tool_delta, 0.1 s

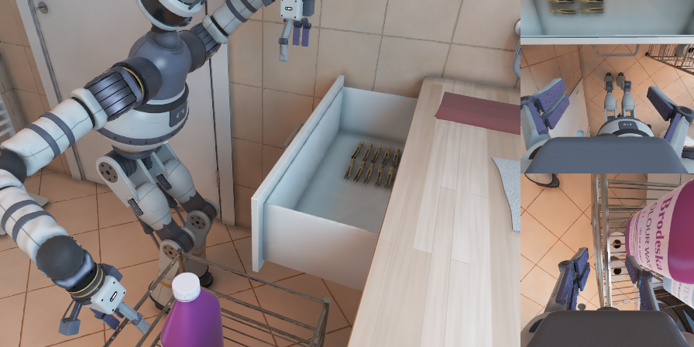R -261 714 506, 26 95 16, 88 -17 -44, 60. L 84 371 1074, 0 100 0, -40 0 -92, 120. Camera 739, 0 58 82, 100 0 0

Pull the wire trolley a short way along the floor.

R500500500500500500460
